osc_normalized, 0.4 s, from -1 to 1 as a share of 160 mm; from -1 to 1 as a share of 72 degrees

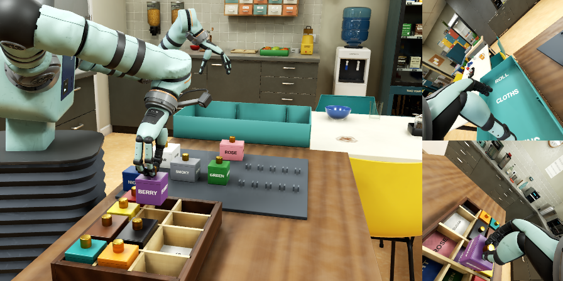R 346 -511 152, 0 1 -100, -55 -84 -1, 11, tips 11 26 105, 19 49 106, 4 50 106. L 565 242 240, 0 0 -100, -100 0 0, 81, tips 13 10 103, 18 -89 104, 3 -90 105. Base. Camera 357 -1286 438, 12 95 -28, 99 -12 1

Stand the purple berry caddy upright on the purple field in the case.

[-0.008, -0.053, -0.078, 0.000, 0.000, 0.000, 1.00, 0.000, 0.000, 0.000, 0.000, 0.000, 0.000, 0.000, 0.000, 0.000, 0.000, 0.000, 0.000, 0.000, 0.000, 0.000, -1.00, 0.000, 0.000, 0.000, 0.000, 0.000, 0.000, 0.000, 0.000, 0.000, 0.000, 0.000, 0.000]
